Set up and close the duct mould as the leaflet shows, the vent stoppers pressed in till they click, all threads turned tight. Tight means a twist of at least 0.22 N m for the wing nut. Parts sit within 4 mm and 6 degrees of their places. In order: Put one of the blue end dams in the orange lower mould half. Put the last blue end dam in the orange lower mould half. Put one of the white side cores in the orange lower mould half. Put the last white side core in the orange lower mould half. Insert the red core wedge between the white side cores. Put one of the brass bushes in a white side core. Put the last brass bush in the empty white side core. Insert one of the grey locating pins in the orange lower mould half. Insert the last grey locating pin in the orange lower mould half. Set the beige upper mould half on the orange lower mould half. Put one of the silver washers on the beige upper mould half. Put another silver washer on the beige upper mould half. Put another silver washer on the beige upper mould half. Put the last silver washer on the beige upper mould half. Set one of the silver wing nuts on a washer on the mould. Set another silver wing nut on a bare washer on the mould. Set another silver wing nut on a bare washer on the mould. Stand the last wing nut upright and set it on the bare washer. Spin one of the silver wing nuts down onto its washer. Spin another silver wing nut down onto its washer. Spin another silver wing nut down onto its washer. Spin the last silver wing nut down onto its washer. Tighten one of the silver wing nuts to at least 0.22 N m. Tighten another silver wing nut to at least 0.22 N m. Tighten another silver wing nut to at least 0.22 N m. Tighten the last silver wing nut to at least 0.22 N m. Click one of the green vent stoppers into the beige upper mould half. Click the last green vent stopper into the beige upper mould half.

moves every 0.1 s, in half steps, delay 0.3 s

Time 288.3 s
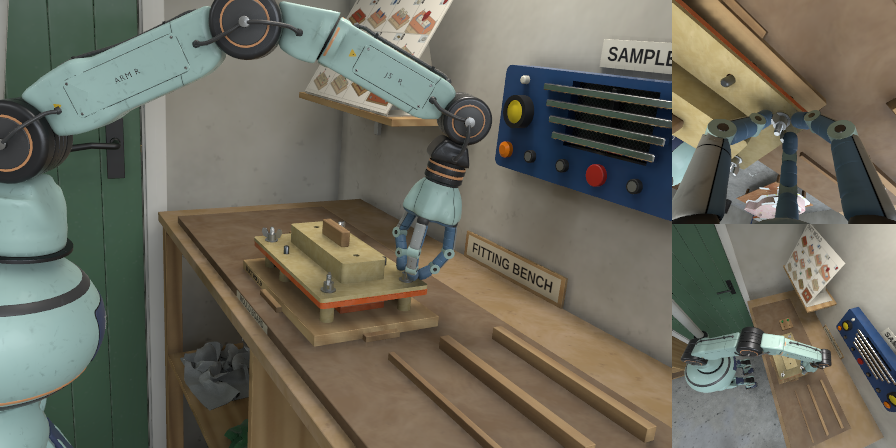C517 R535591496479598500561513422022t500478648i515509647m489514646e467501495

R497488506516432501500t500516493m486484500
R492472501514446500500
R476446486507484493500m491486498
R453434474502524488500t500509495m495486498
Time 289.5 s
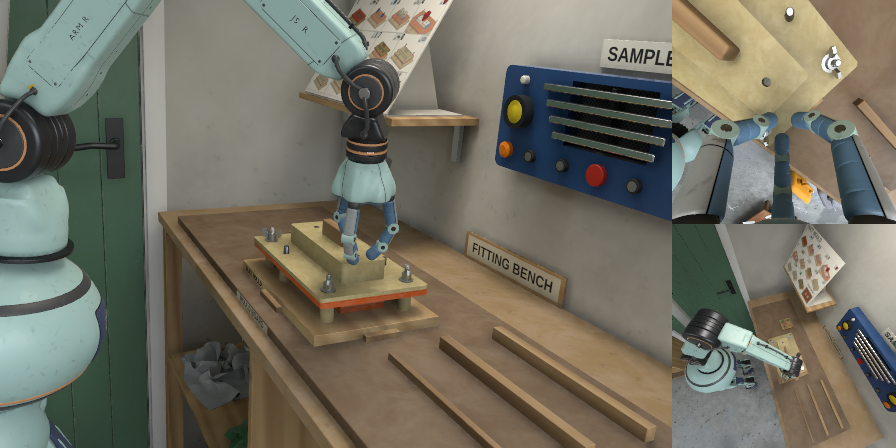C517 R508582484506599513550508414020t500483647i515509647m483508647e436468489

R487512494504512499500
R496504499
hold
hold
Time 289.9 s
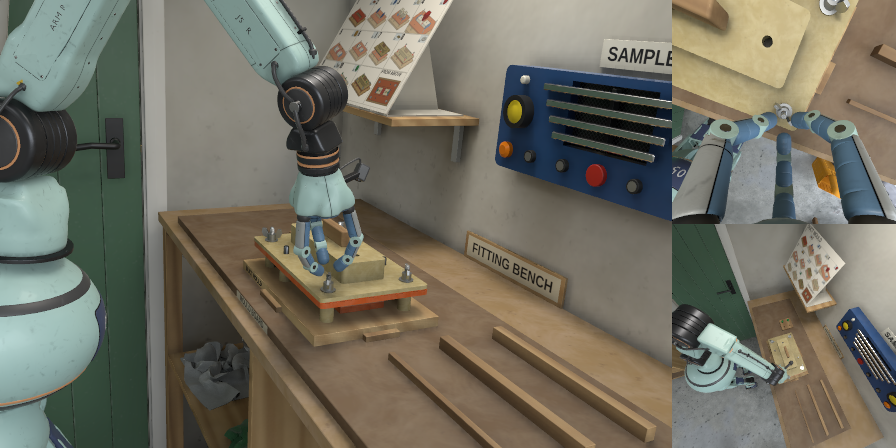C517 R499585480514598516528512405020t500482647i515509647m484509647e430464487

R500516500498496500500
R500530498
R500530498500504502500
R500524500504514503500
R497514504505532505500
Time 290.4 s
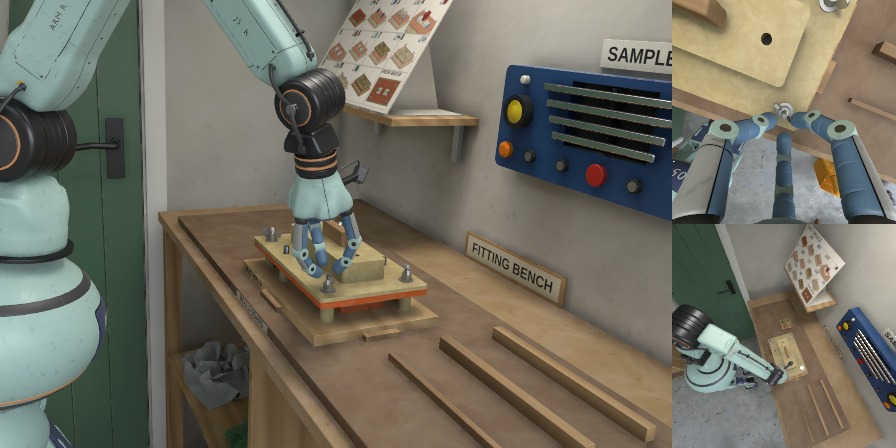C517 R499587480514598516530511405020t500482647i515509647m484509647e432465487

R495506503507550509500
R497500506507560509500
R499500506507560509500
R499500504509560509500
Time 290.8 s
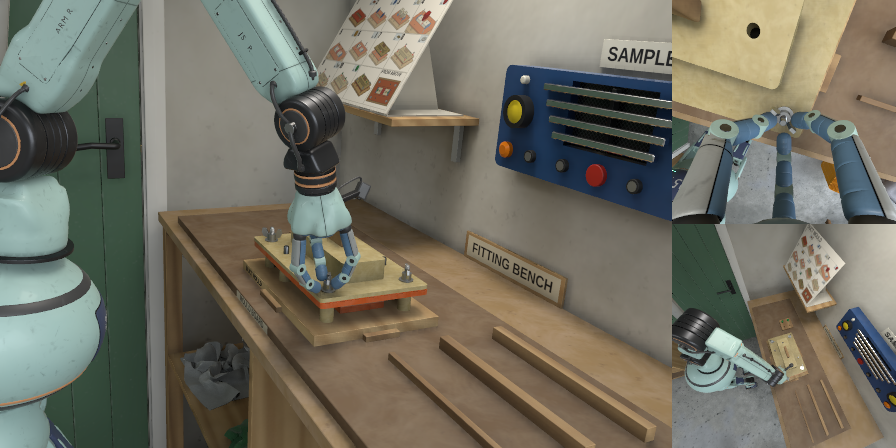C517 R499591480513598516512514402020t500482647i515509647m484509647e434466486

R499498504509560509500
R499498504509560509500
R501498506509562509500t500499500i497500499
R501498504507560509500i496500499
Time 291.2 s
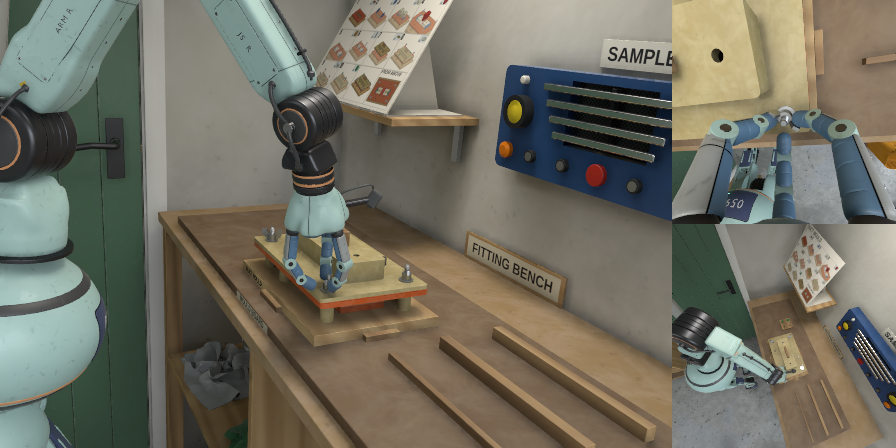C517 R499591481513598516468520407021t500483646i517509647m484509647e433466487

R501498504507558509500i495500499
R503498505509560509500i494500499
R506498503509560509500i493501498
R506500503509562509500i491501498
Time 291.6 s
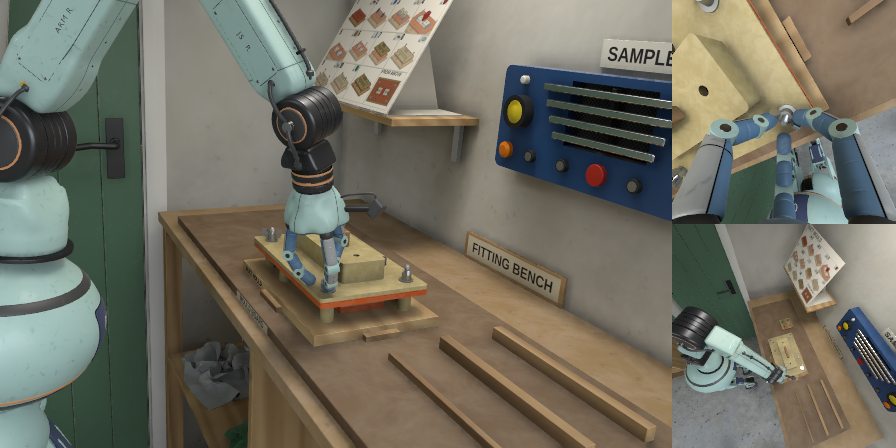C517 R498591482514598515429521432022t500482646i519508647m484509647e433466487

R506500503509562509500t500499501i490501497
R506498501509562509500i488501497
R506500499509562509500t500498501i487501496
R506500499507554509500i485501496
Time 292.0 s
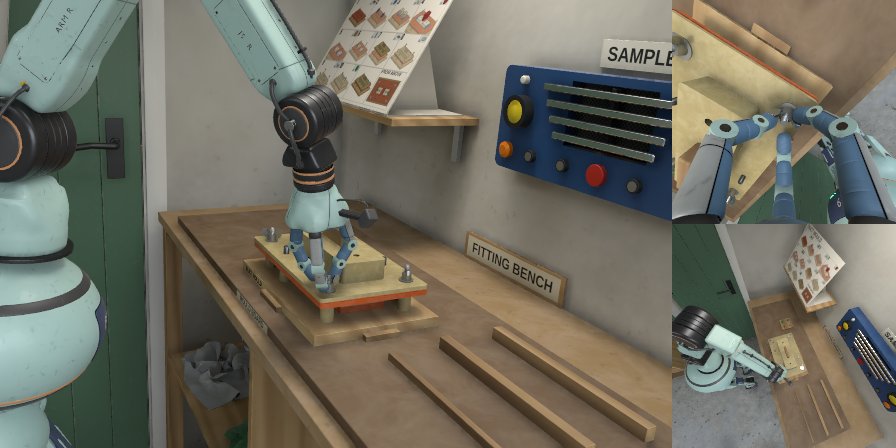C517 R499591484514598516406518471023t500483646i522508648m484509647e433466488

R505500497507542507500t500497501i484501495
R503502494505526505500i480503495
Rt500496501i478503494
R501502494500504500500t500495501i476503493
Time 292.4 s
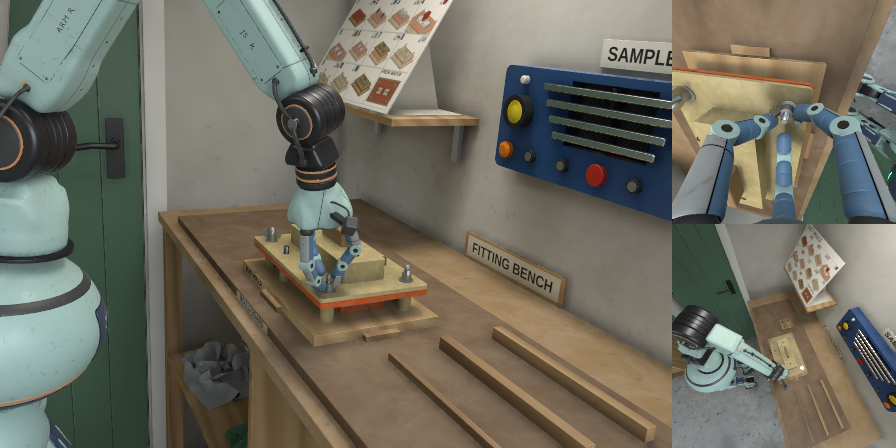C517 R500590485513598515401512511024t500484646i525506648m484509647e433466488

Ri474503492
Rt500494502i473503492
R499502492500500500500t500494502i471503491
R497502491498484498500t500493502i470503490
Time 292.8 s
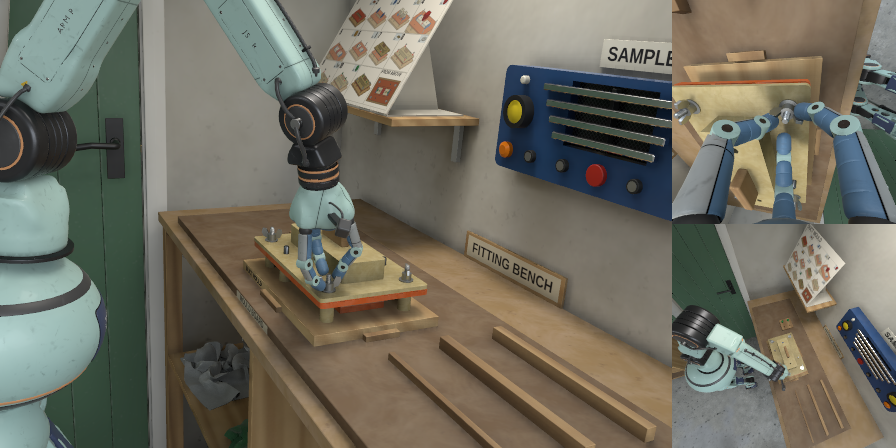C517 R500590485513598516402511518024t500485646i525507648m484509647e434466488

R497502491497464493500i471501489
R495502491493444491500t500493502i470502488
R495500491492430489500i471502488
R497490493492432489500t500494502i474501488
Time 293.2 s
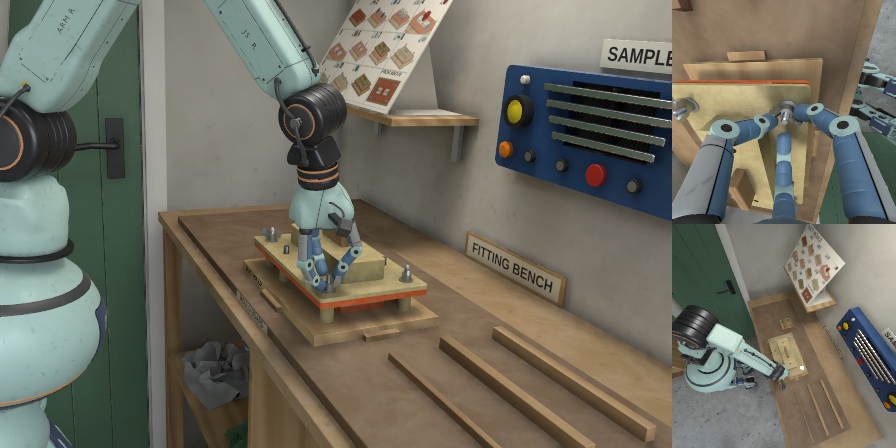C517 R500590484513598516401512508022t500483646i522508648m484509647e433466488

R498470498493444491500
R497432508495460495500t500500501i481500490
R498406514494472497500t500503499i486498492
R502426525490460496500t500505498i509499504
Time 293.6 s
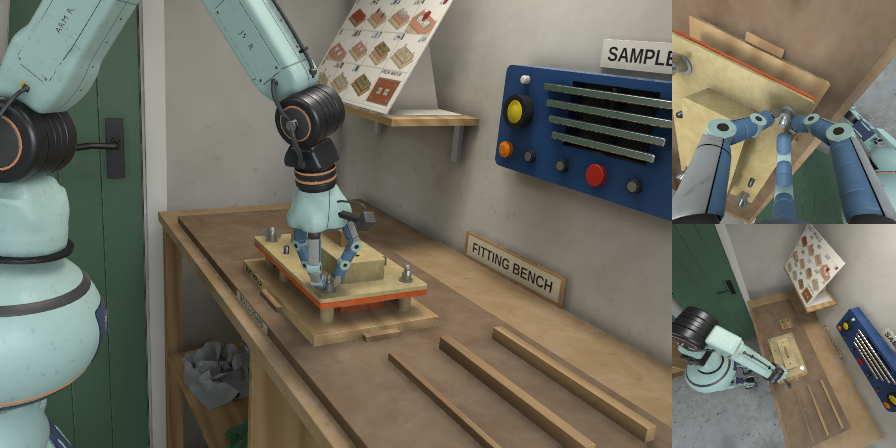C517 R500589482514598516410519461022t500477648i508514645m484509647e432465488

R506464537488442496500i518498508
R507490544488432496500i518499508
R507498544488430496500t500501500i513498505
R505502543488430498500i507498502
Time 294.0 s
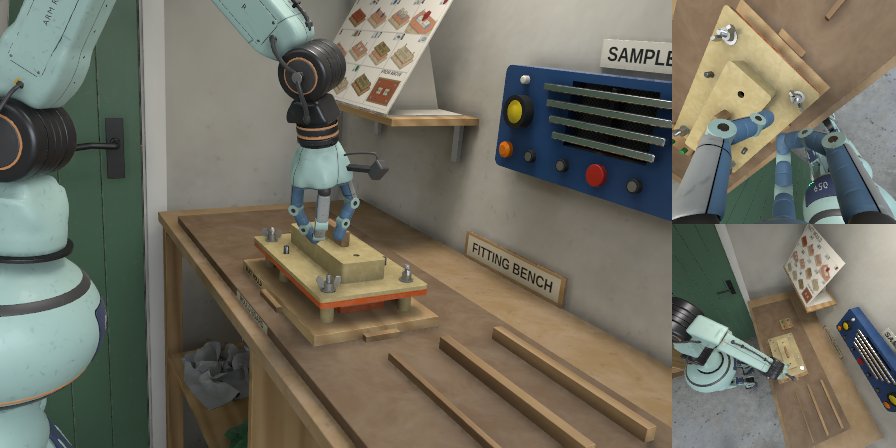C517 R499574486513598514427519435017t500480647i498512640m484509647e423461491

R505502543488430498500
R507502544490430498500
R507502544490430498500
R507500546492430499500
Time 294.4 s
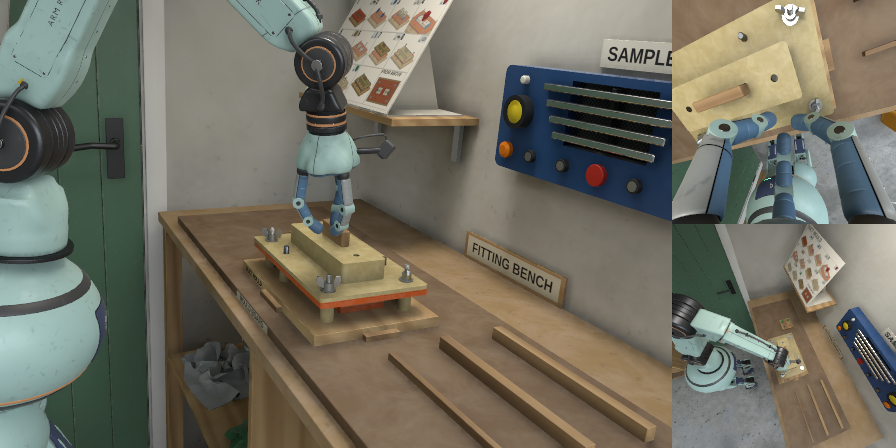C517 R501573496508599510471512405020t500482647i515509646m484509647e425461495

R505500545492430501500
R505502543492430501500
R507502544494430501500
R507500544493430503500
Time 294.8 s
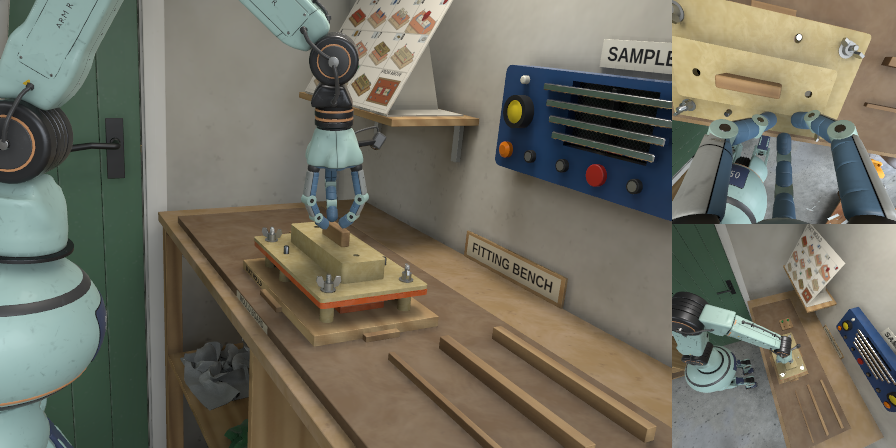C517 R502573505505600506523504403020t500482647i515509646m484509647e427463498

R507500544493430503500
R507502544495430505500
R507502544497430506500
R505502543497430506500
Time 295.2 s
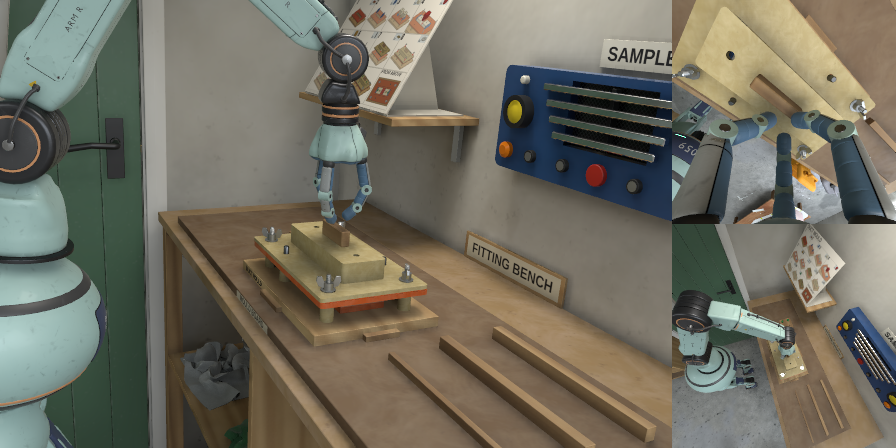C517 R503573515502600501569500428020t500482647i515509646m484509647e430465502

R505502543497430506500
R507502544497430508500
R507502544497430508500
R507500544499430508500
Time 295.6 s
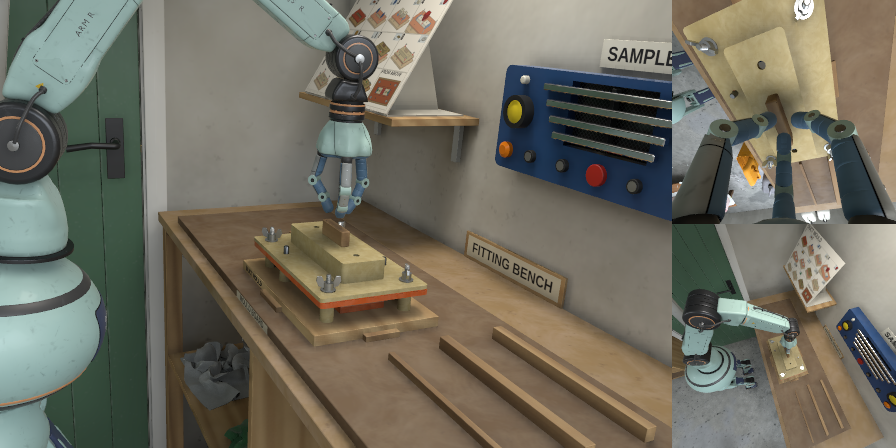C517 R505574524498600497596501473020t500482647i515509646m484509647e434468507

R505500543500430510500
R505502543500430510500
R507502544500430510500
R507502544500432512500
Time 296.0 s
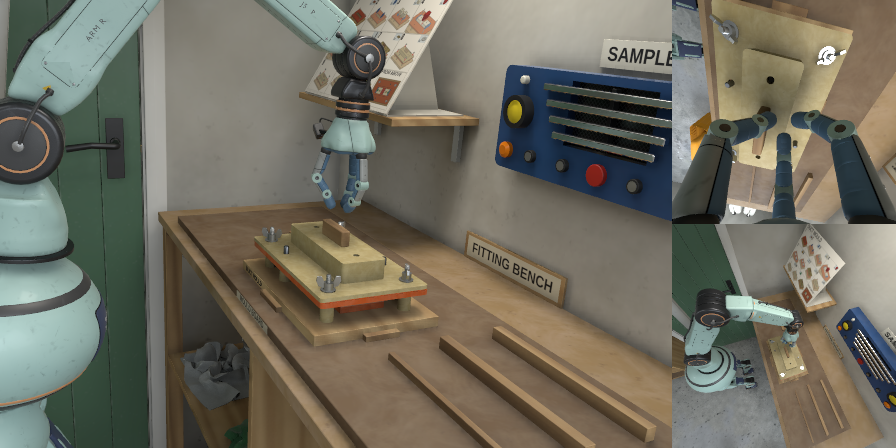C517 R506574534494600493596507526020t500482647i515509646m484509647e438472512

R505502545500428512500
R505502543502430512500
R507504544504430515500
R508520542504436515500
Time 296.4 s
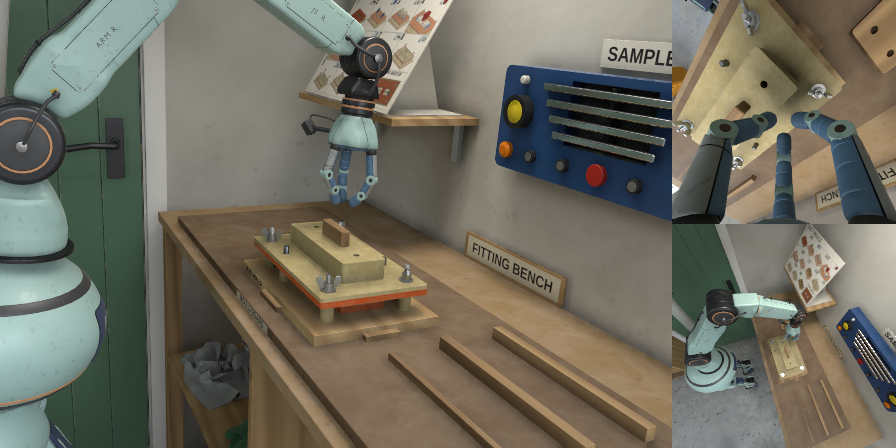C517 R507574543490599489570515570020t500482647i515509646m484509647e442477518

R505538535502444512500
R503548521503464507500
R501544508
R500526500
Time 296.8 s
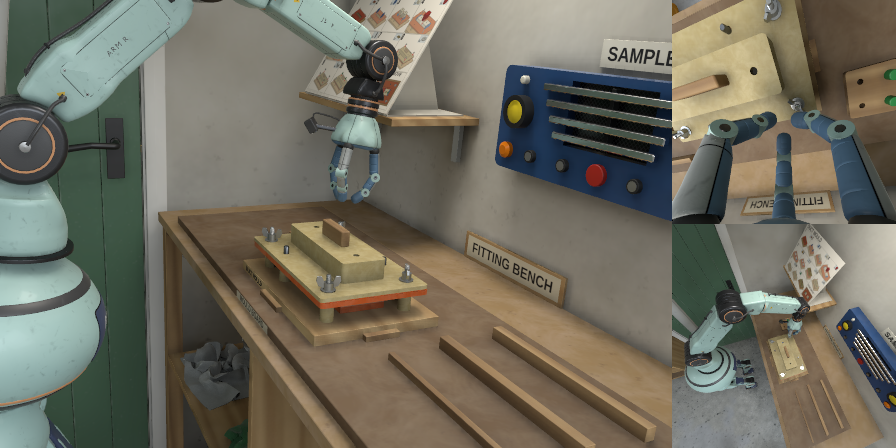C517 R509577552487598485526518595020t500482647i515509646m484509647e447484524

hold
R500500500500500500500
R500500500
R500502500
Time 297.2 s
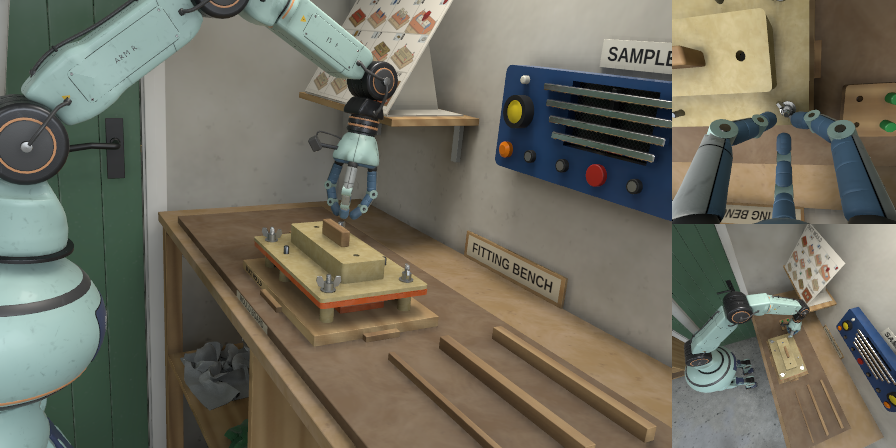C517 R509584554487598484515518597020t500482647i515509646m484509647e448487526

R500514500500498500500
R500528502500496500500
R500532502500502500500
R500526500498512498500
R501512496495532495500
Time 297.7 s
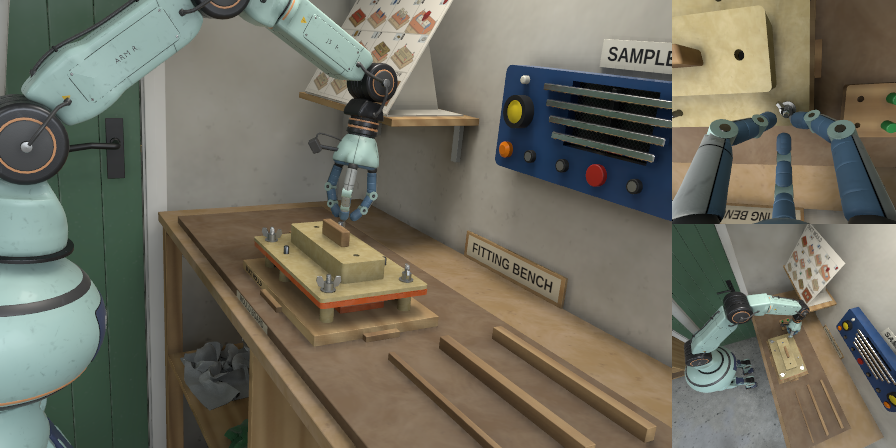C517 R509586554487598484514518597020t500482647i515509646m484509647e449488526

R501504496493552491500
R503500496492560489500
R501498494491560491500
R499500496491560491500
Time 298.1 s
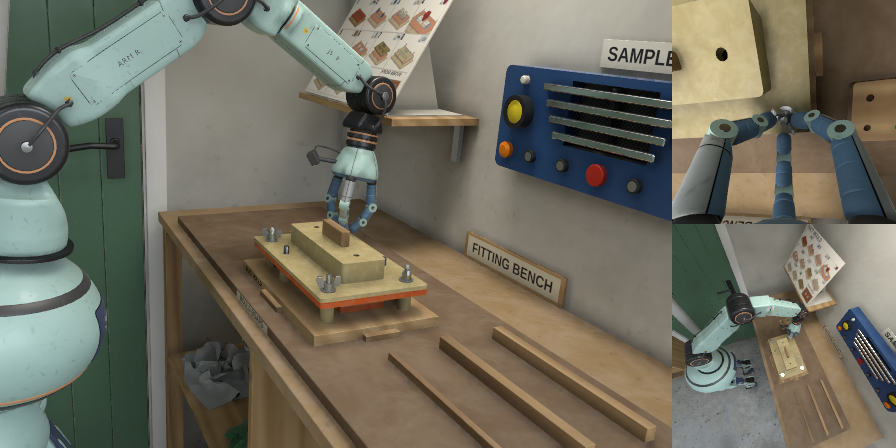C517 R509591554486598484530520593020t500482647i515509646m484509647e450490526

R499500496491560491500
R499498496491560491500i497500500
R497498495491558491500
R496498497491558491500
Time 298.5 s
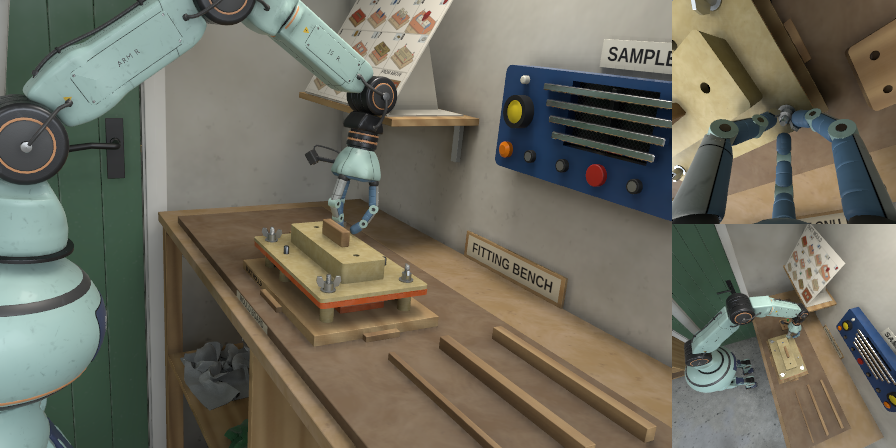C517 R509591553487598484570521569021t500482647i517509647m484509647e450489526

R496500497491560491500i495500499
R496500497492562489500i494501498
R494500499492562489500i492501498
R494500499491560491500
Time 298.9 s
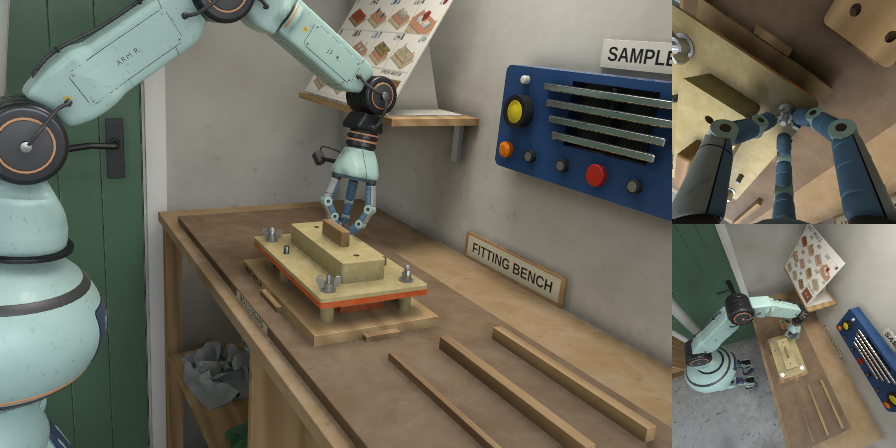C517 R509590552486598484593518531022t500482647i519508648m484509647e450488525

R494500501491562491500i490501497
R496500501491562491500i488501496
R495500503491560491500i486501496
R497502506491552491500i484501495
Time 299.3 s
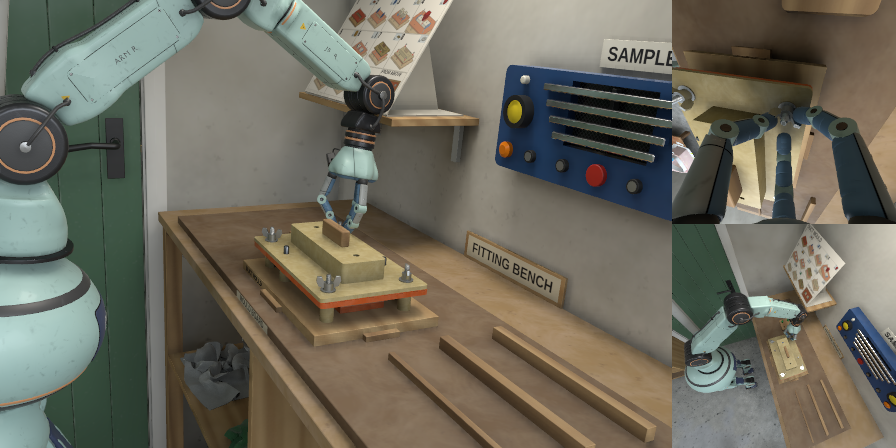C517 R508590551487598484598511486023t500483646i522508648m484509647e449487525

R497502506493542493500t500497501i482501494
R501502506497528495500i479503494
Rt500495502i476504493
Ri474504492
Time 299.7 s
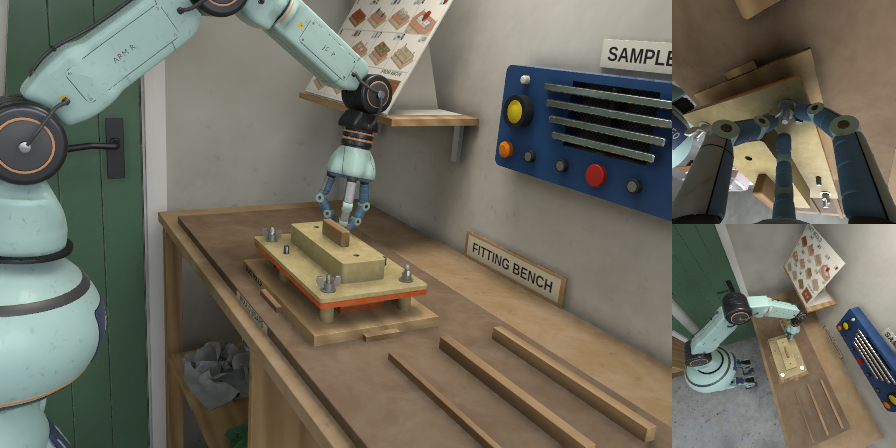C517 R506590550487598484586503449024t500485646i526506648m484509647e448486524

Rt500494502i472504491
R503504507500500500500i471504491
R505504507502482502500t500493503i469504490
R507504507505462505500t500492503i468503489
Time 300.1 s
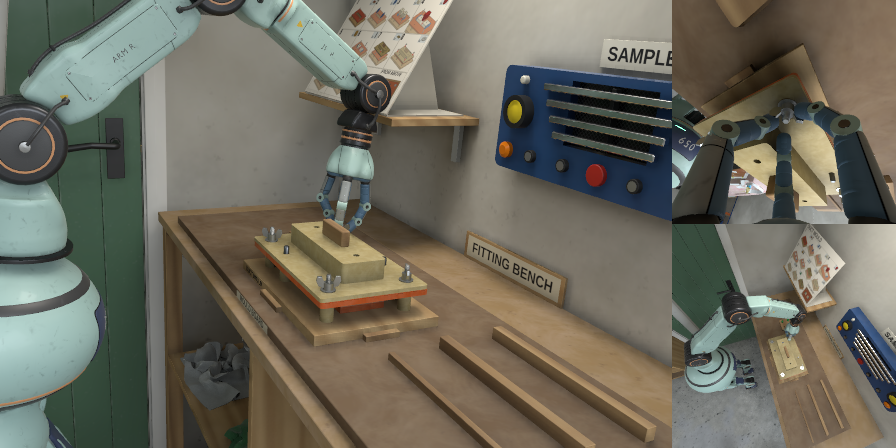C517 R506590550486598484582502443024t500485645i526506648m484509647e448486524

R509504506507444509500t500492503i469501488
R509502506508430511500t500492503i470502487
R505492505508432511500i472501487
R501478506509446507500t500488502i481503489m496503500
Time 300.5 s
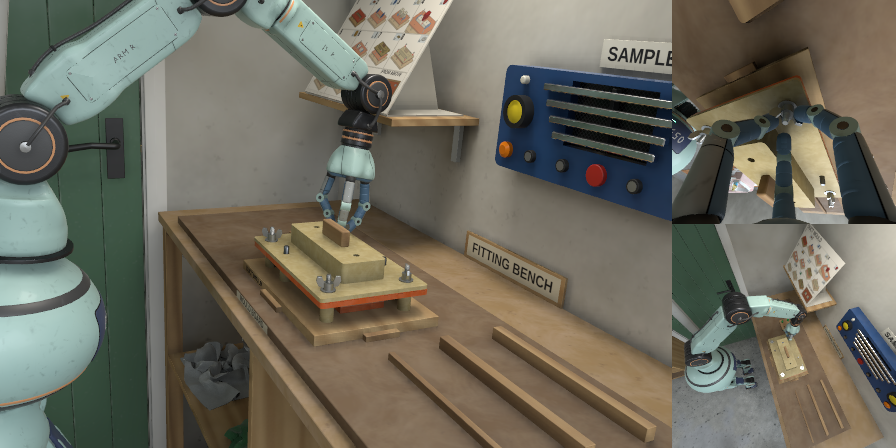C517 R507590551487598485592506461022t500484646i520509648m484509647e449487525

R491456519506482501500t500488501i487504491m494503500
R478446539501520492500t500493499i495501494
R462476571502548486500t500502498i512502504
R453518596502562484500t500505498i519501508
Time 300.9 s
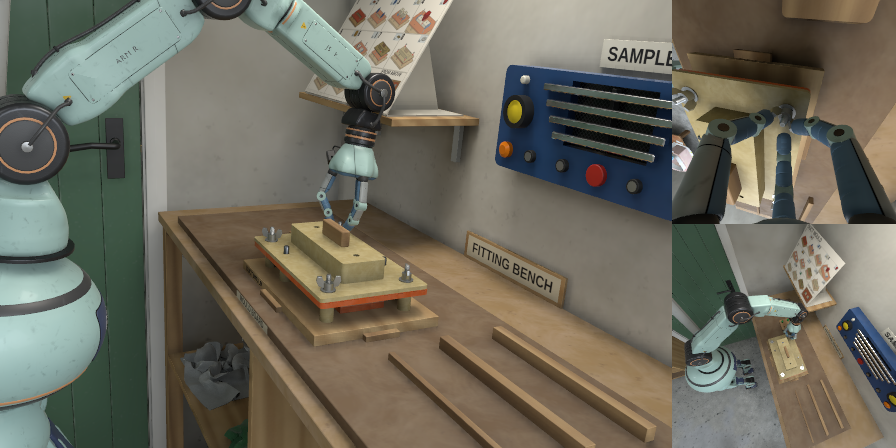C517 R508587553487598485599514505025t500474649i502515641m483510647e448486525

R447536605504570485500t500505499i518500508
R447538605506570485500i513497505
R451534593508564487500
R454532586510560487500
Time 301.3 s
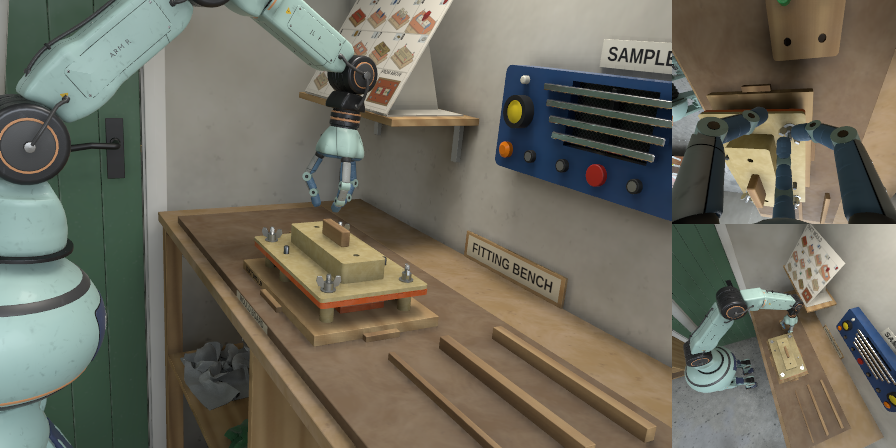C517 R499585570492599490595504468031t500473647i512515643m478512647e441483531

R468524564507544491500
R479516543505530495500i501500500
R491508521504514499500
R497502506502504500500
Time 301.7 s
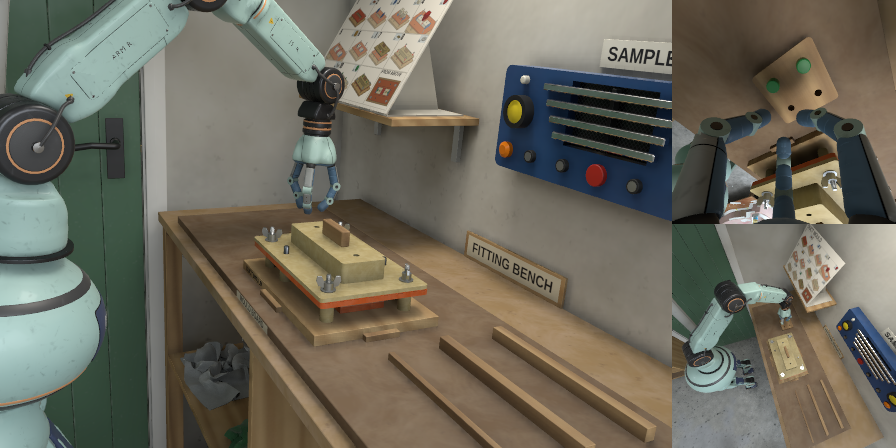C517 R489593591499600498569499428034t500475647i521512647m478512647e437485539

hold
hold
R502512498
R504526499
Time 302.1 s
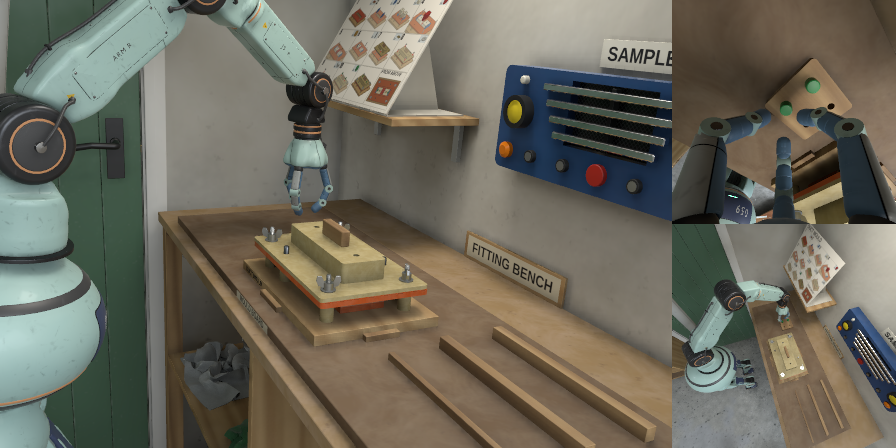C517 R487594593500600500564500423034t500475647i522513647m478512647e437486540

R504538499
R502544498
R502536498
R500526498
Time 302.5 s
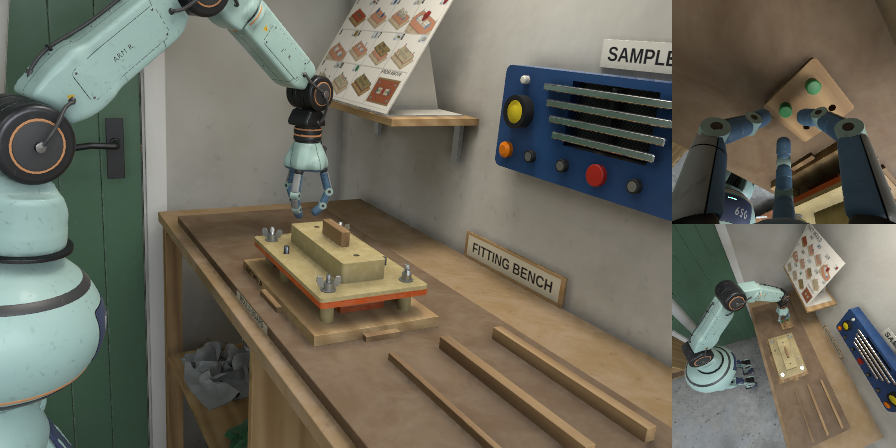C517 R488597593500600500564500423034t500475647i522513647m478512647e438488541

R500512500
hold
hold
Rt500505500i496497500m506497500
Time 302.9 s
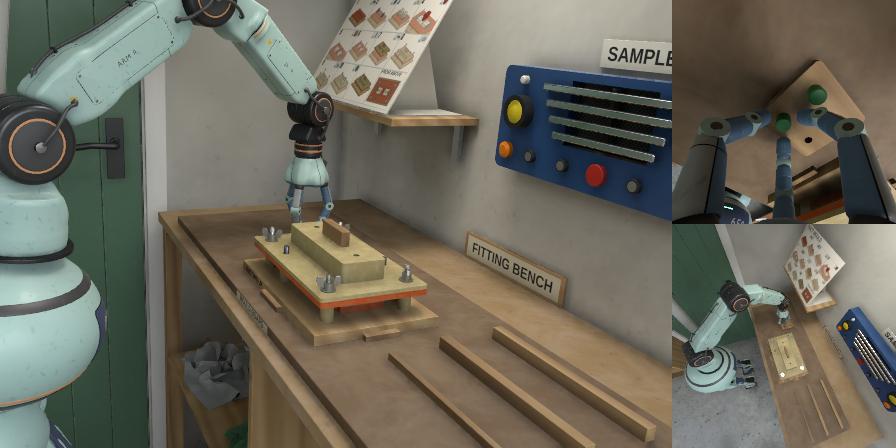C517 R488604593500600500564500423034t500475647i522513647m478512647e440491542

hold
Rt500505500i496497500m506497499
Rt500505500i495498500m506497499
Rt500505500i495498500m505497500
Rt500505500i495498500m504497500
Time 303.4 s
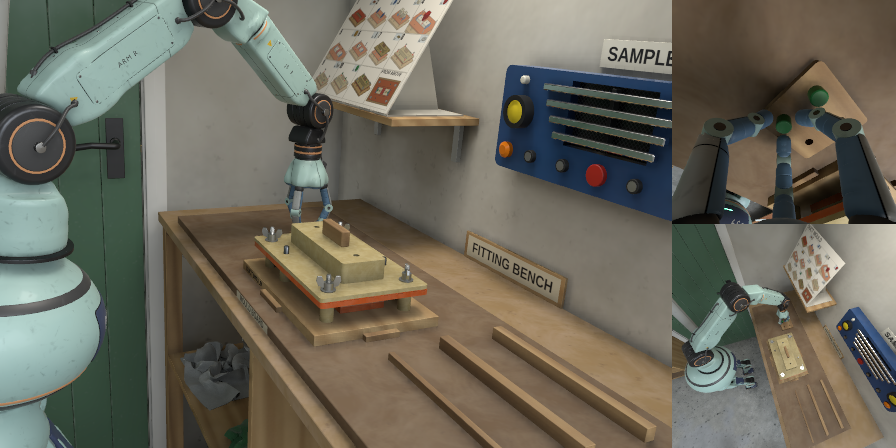C517 R488604593500600500564500423025t500479647i519510647m483510647e440491542

Rt500505500i495497500m505497500
Rt500501499i499499499m502499499
Rt500509495i489493493m512493493
Rt500517490i480488486m521488485
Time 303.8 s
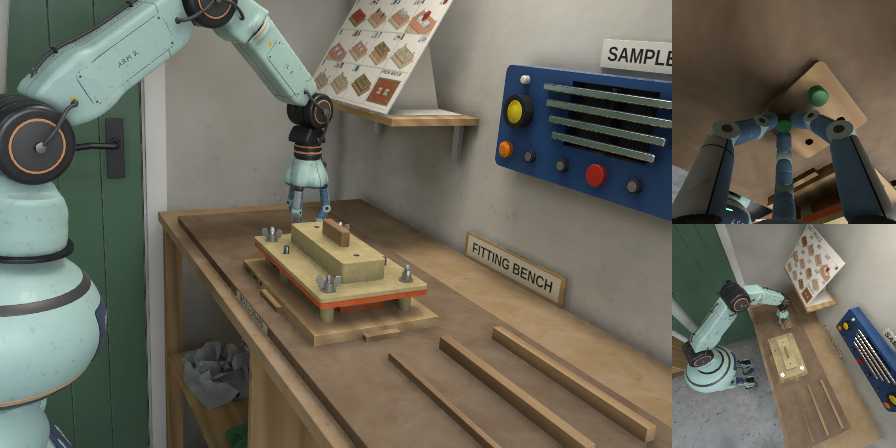C517 R488604593500600500564500423015t500484647i514508647m487507648e440491542

Rt500522487i474485481m526485480
Rt500521488
Rm525485482
hold
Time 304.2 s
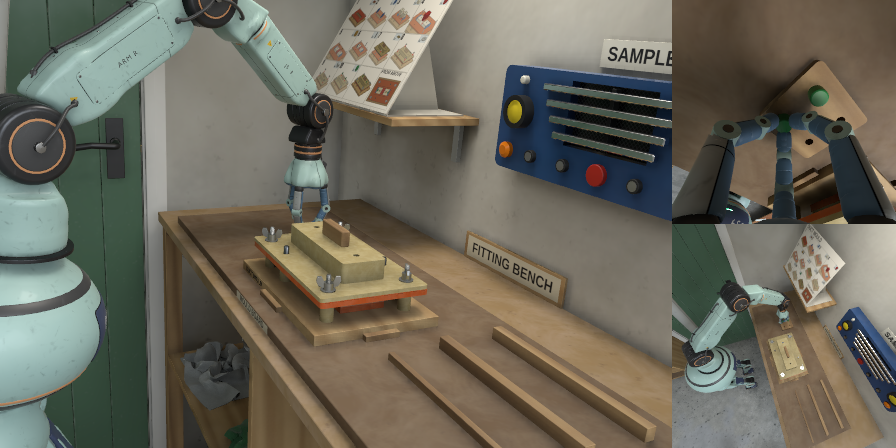C517 R488604593500600500564500423012t500485646i513507646m489507646e440491542

hold
R500490500
R501478496
R503462478
R505452454
R510446425
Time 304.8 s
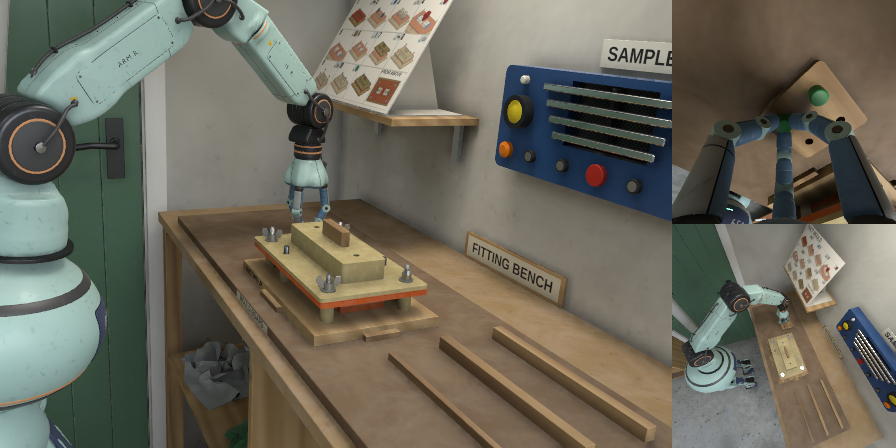C517 R488602593500600500564500424012t500486646i513508646m489506646e439490542

R512448399
R514448387
R514448387
R514448387
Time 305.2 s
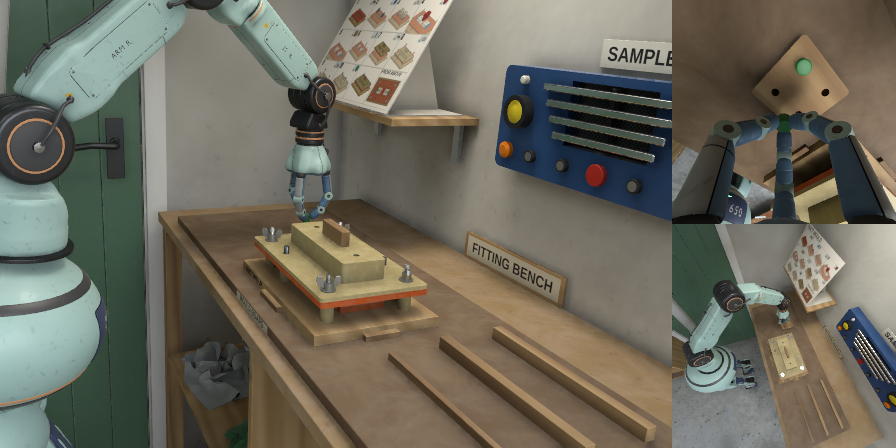C517 R490593581500600500564500423012t500486646i513508646m489506646e436479531

R514448387
R514448387
R512456397
R508482426
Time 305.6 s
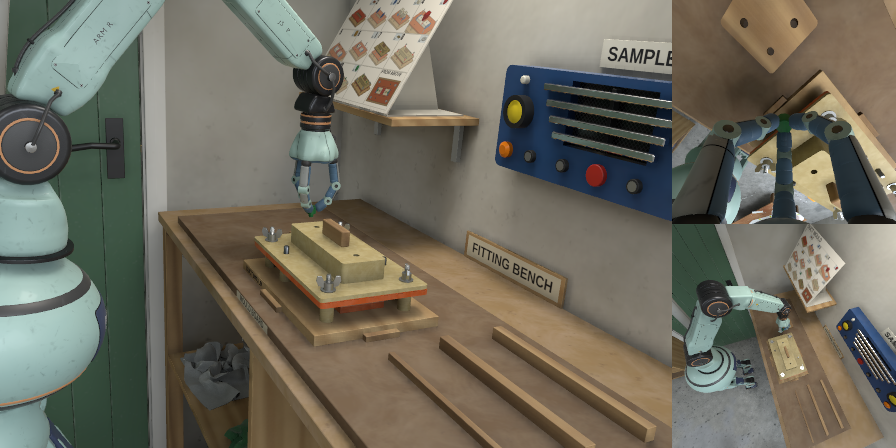C517 R493581556500600500564500423012t500486646i513508646m489506646e431469516

R506510460500502500500
R504516486
R501506496498500500500
R500500500
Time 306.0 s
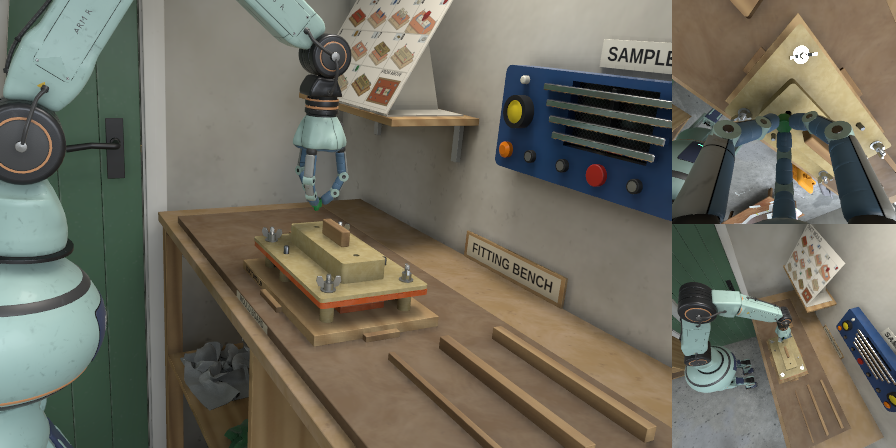C517 R495575537500600501564500423012t500486646i513508646m489506646e428465509

hold
R500502502
R502512502
R501524504
